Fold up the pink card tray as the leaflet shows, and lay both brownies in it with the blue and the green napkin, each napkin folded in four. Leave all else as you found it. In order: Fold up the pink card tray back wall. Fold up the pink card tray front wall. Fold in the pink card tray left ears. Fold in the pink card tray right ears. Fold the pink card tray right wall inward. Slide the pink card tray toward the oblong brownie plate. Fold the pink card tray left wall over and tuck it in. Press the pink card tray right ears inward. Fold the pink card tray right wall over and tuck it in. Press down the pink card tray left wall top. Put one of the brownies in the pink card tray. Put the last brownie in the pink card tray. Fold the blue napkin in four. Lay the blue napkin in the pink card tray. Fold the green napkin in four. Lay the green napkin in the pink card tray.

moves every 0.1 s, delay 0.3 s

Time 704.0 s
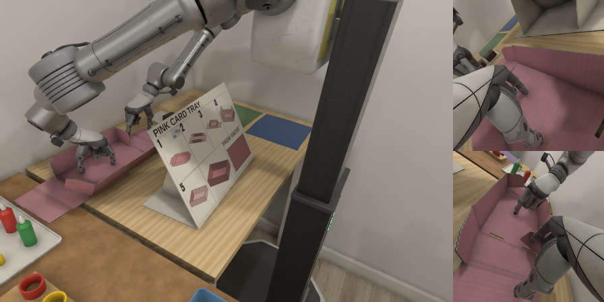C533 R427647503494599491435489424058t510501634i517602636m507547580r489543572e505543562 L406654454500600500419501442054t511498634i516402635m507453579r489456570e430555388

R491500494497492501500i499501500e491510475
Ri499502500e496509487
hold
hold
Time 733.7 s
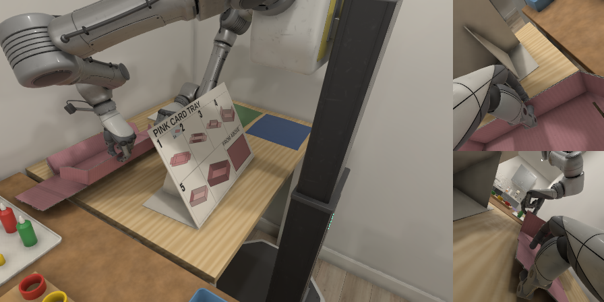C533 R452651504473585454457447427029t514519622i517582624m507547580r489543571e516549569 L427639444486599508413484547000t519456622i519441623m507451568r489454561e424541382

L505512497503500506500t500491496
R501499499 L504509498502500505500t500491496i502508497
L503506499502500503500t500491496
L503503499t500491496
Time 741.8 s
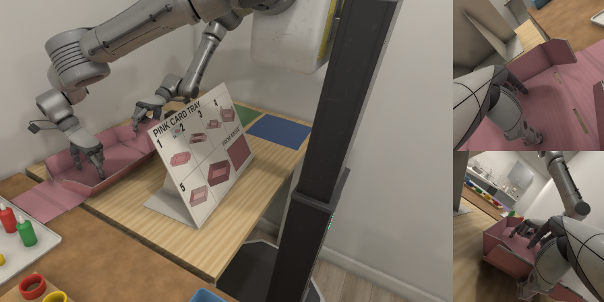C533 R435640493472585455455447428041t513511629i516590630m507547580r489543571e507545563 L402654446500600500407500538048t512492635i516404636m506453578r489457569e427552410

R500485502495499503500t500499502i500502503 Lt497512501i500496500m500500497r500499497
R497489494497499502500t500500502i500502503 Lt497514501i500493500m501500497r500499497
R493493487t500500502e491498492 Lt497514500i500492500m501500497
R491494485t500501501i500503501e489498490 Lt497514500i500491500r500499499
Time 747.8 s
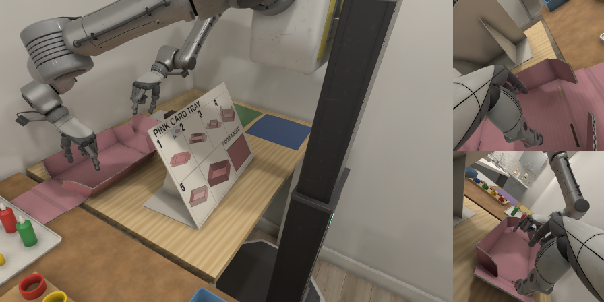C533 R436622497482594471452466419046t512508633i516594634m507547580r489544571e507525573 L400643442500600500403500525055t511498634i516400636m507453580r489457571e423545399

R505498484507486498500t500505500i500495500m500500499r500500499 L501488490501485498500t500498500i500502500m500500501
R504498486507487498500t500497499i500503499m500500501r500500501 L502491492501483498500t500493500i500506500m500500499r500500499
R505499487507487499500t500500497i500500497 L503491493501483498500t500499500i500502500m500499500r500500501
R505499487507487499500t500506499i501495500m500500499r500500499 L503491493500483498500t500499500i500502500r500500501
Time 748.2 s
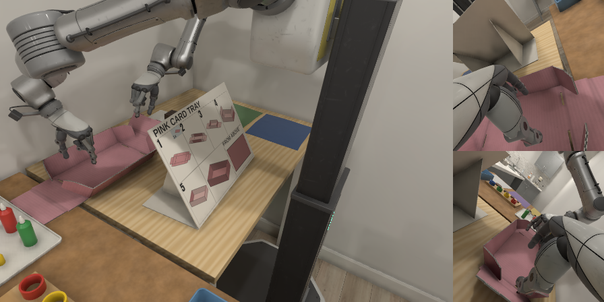C533 R437622492487596476465473411040t512512632i516589634m507547580r490544571e498516566 L399637440501600500401501513051t511495634i516402635m507453580r489457571e422541393

R505498487507486499500t500499499i500501499m500501500r499500500 L503491493500483498500m500500501
R505498486507486498500t500500498i500501499r500499500 L503491492501483498500e501494484
R505499485507487498500t500505499i500495499m500500499r500500499e485491465 L503492491501483498500i500501499
R505499485507487499500t500499499i500501499m500500501r501500500e488496470 L503491492501483499500t500499500i500502500r500500499
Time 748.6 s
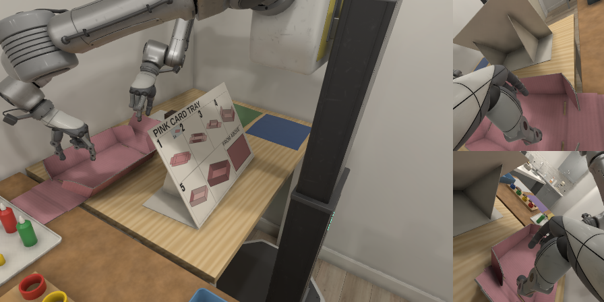C533 R439622487493598484482483403035t513515631i517587633m507547579r489544571e487506552 L399633437503600501401503488047t511493634i516406635m507452580r489457572e423539385

R506499487507487499500t500500496i499499495e489496470 L503491493501483499500t500492500i500508500m500500498r500499498
R505498488507486499500t500502500i500499500m500499500e490496467 L503491493501483498500t501499498i500501498m500500499r500499500
R506500487507486498500t501512498i501488498m500500496r500500497e491500468 L503492492501483498500t500497500i500503499
R505503486506486500500t500500497i500499497m500499500r499500500e493506474 L502491492501483498500t500489500i501510498m500500498r500500498
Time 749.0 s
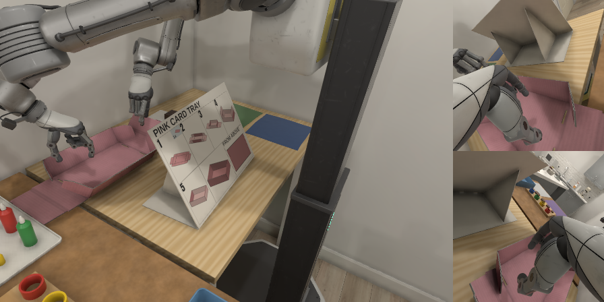C533 R440621481497600493501493400036t513515629i517587631m507547580r490543571e480501538 L400630433504600503407505464046t512492634i516408635m507453580r489457571e424536375

R506508486506486502500t499500499i500500499m500500501e495510478 L503492492501483498500t501500497i500499497m500500501r500501500
R507510486505486503500t500506499i501495499m500500499r500501499e496512480 L504495492503484497500t500499499i500499500m500500501
R507510486505486504500t500498498i500501497m500501501r500500501e496511478 L505498491506485497500t499493498i500505499m500500498r500500498
R506510487506486504500t500498498i500504500e497511479 L506500490508485497500t500502497i500498497m500500501r500500501
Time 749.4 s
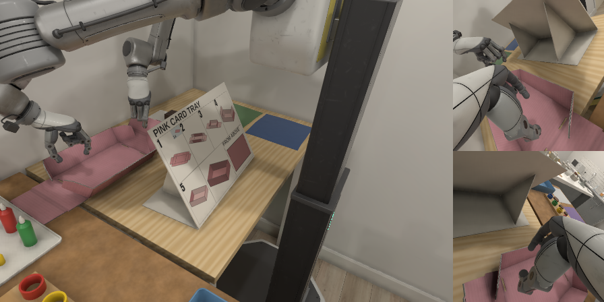C533 R442623476498600503522503402028t514520626i517581627m507546579r489543570e477500526 L400627430507600505419508442032t513483634i517417633m507453578r489456570e426533366

R506510487506486503500t499502499i500499499m500500499r500500499e498513480 L506501490508485497500t499501499i500498500m500500501r500500501
R507511486505487503500t500499497i499500497m500500501r500500501e498514480 L506502490508485497500t499494498i500506499m500500499r500500499
R506509487505487503500t500502500i500498499m500499500r501500500e499512480 L505500491507486497500t500503498i500499498m500500501r500500501
R505506492503492502500t500510497i501491497m500500498r500500498e500515494 L505500494505491498500t499499499i500501499m500500501r500500501
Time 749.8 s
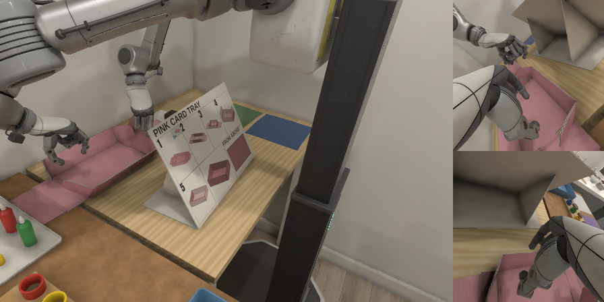C533 R444628471492599510541513410030t514519625i517583627m507547580r489543571e475503518 L402627426509598515435517426033t513483630i517415631m507453579r489457570e431531357

R503501498501497501500t500499499i500501499m500500501r500500501e503517513 Lt500491498i501508498m500500498r500499498
Rm500500501r500500501e504522522 Lt500503498i500496499m500500501r500500501
R501499503e505522520 Lt499500499i500500499m500501500r501500500
Re506524518 L501499501t499494499i500506498m500500497r500500498
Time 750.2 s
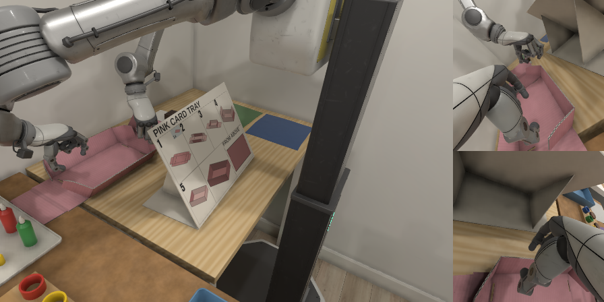C533 R445631466487598514553519418019t516526623i517575624m507547578r489543569e475508513 L403627423509596525448526418032t514483629i517416630m507453580r489457571e436532350

Re507525517 Lt499503500i499498500m500500501r500500501
Re508527516 Lt499507499i499492500m500500502
Re509528515 Lr500500502
Re510530513
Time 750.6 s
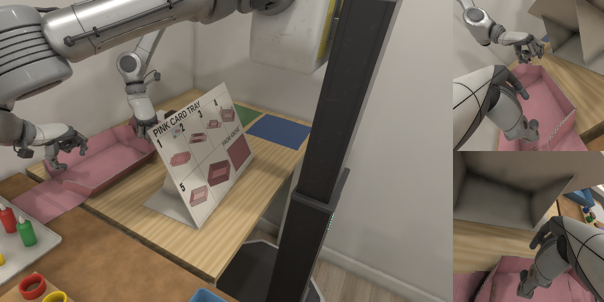C533 R445631467487598514553519418028t515520622i517581623m507547580r490543571e477515522 L403627424509596525448526418023t515477628i517422628m507453577r489456569e436532349

Re512530513
Re513532510
R502500500t500501500i500499500e513532506 L502499500500499500500t500499499i500501499
R503503496503495501500e508525494 L503500497502495499500
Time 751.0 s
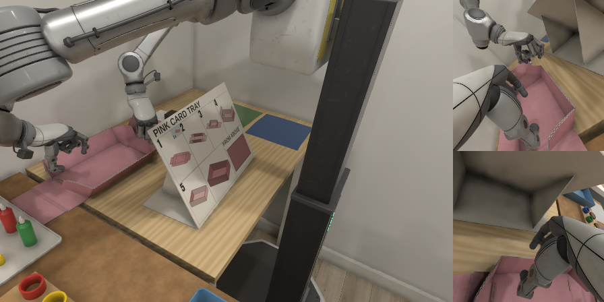C533 R445631466487598514553519417028t515520622i517582623m507547580r490543571e481526529 L403627424509596525448526419037t513486627i516412629m507453580r489457571e436532349

R505508490505490503500t500501500e501515482 L505500493505489497500t500499499
R506510485506487504500t500502500i500498500 L506501489508486497500t500498500i500502500e517510483
R507510485506486504500t500500501i500499500 L506501489508485497500t500501500i500501499e522514481
R507510487506485503500t500501500i500499500e498509475 L507502490508484497500t500499500i500501500e524517482
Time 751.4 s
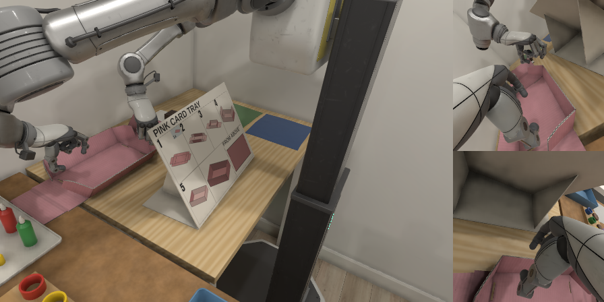C533 R445632466486598515557521420027t515520622i517581623m507547580r490543571e486537532 L404628423509596527452528417035t513485626i516413628m507453580r489456571e437532349

R506509488506486503500t500506499i501494499m500500499r500500499e501513476 L507501491508484497500t500493500i501507499m500500498r500500498e526517483
R505506492504490502500t500500499i500499500m500501500r499500500e502511482 L507501491508485497500t500498498i500502498m500499500r500501500e527519483
R503502497t500500499r500500501e501504491 L507501491508485497500t500497499i501502499r500500499e528519485
Rt500499500m500500501r500500501 L507501491508485497500t500504500i500496500m500500501r500500501e529520486
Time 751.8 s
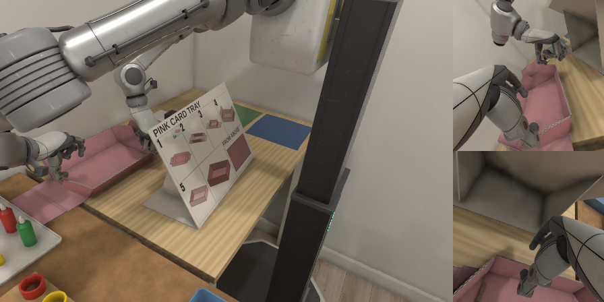C533 R447637460477595520570530436025t515521622i517579623m507547580r490543571e484540523 L405628419507592539474540412034t514484626i516415627m507453580r489456571e445536340

L507501491508485497500t500500497i500500497e530520487
Rt500500501 L505501494505490498500t500494499i500507498m500500499r500500499e521515492
L503500498502495499500t500500499i500499499m500501500r500500501
Lt500501499i500498500m500500501r500500501
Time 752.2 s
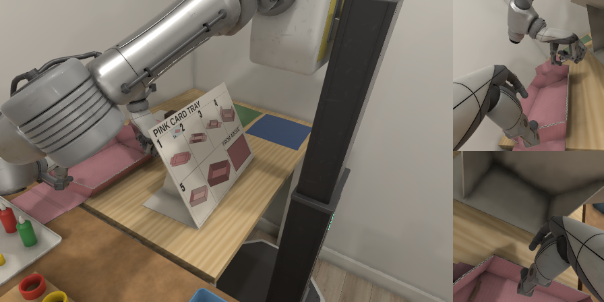C533 R447638458475594521574533441024t515523622i517578623m507547580r489543572e484542519 L407629416501587550495550414032t514483625i517417626m507453580r489457571e457543333

Lm500500501r500500501
hold
hold
hold
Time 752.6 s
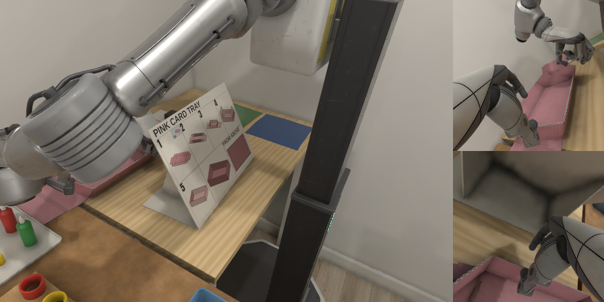C533 R447638458475594521574533441024t515523622i517578623m507547580r489543571e484542519 L408629415499585553502553415030t514481623i517417624m507453581r489457572e463546330

R502499501
hold
hold
hold
R498506503t500501500i500499500e504510494
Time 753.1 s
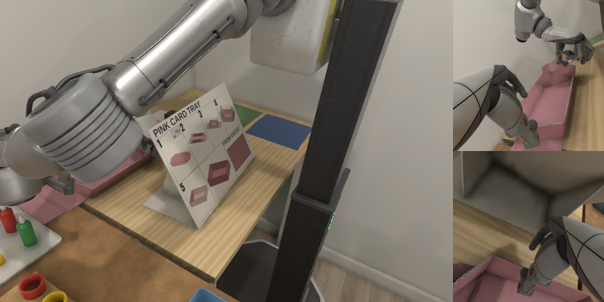C533 R447638458475594521574533441024t515523622i517578623m507547580r489543571e484542519 L408629415499585553502553415030t514482622i517417624m507453581r489457572e463546330

R495513505t500505499i500495499m500500499r500500499e508517492
R494516505t500501500i500499500m500500499r500500499e508518489
R493516505t500503500i500497500m500499500r499500500
R493516505t500504499i500496499m500500499r500501500
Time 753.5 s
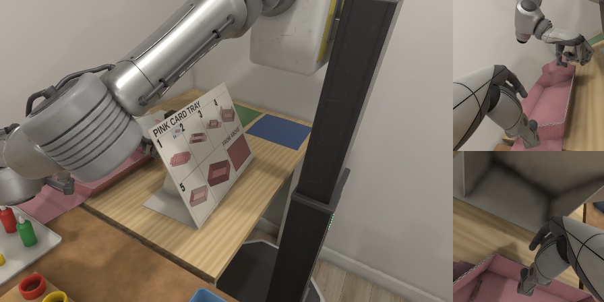C533 R446640459475595521574533441023t515523622i517578623m507547580r489543571e485544519 L408629415499585553502553415030t514482622i517417624m507453581r489457572e463546330

R494515505t500501500i500499500m500500501r500500501
R497509503t500503500i500498500m500501500
Rt500500501i500501501m500500501
hold
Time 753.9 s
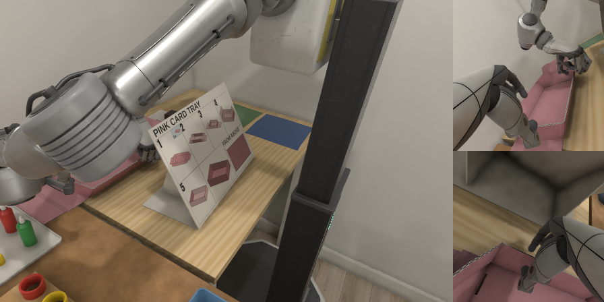C533 R443647461475595521574532441016t516528622i518573623m507547579r489544571e488550514 L408629415499585553502553415030t514482622i517417624m507453581r489457572e463546330

Rt500499500
Rt500502500i500498500
Rt501505500i500495500
Rt501505500
Rt501505500i501495500
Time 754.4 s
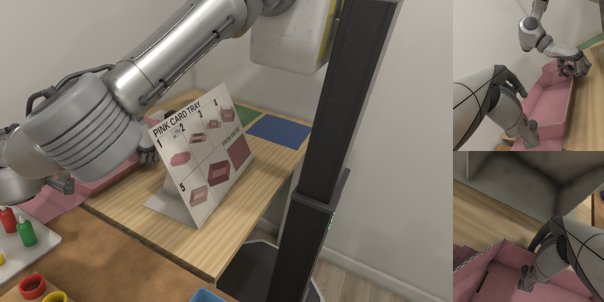C533 R442649462475595521574533441016t516528622i518574624m507547580r489543572e488552512 L408629415499585553502553415030t514482622i517417624m507453581r489457572e463546330

Rt501505500i501495500
Rt501505500i501495500
Rt501505500i500495500
Rt501505500i500495500
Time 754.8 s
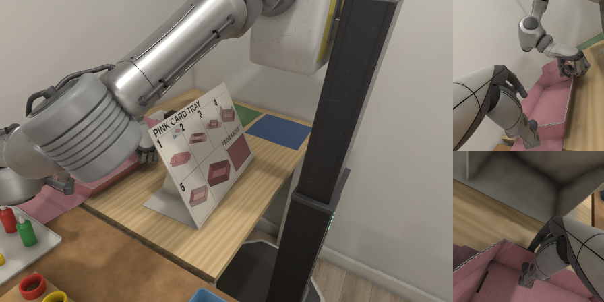C533 R442649462475594521574533441008t517534622i518568624m507547580r489543572e488552512 L408629415499585553502553415030t514482622i517417624m507453581r489457572e463546330

Rt501505500i500495500
Rt501505500i501494500
Rt501505500i501494500
Rt500501500i500498499
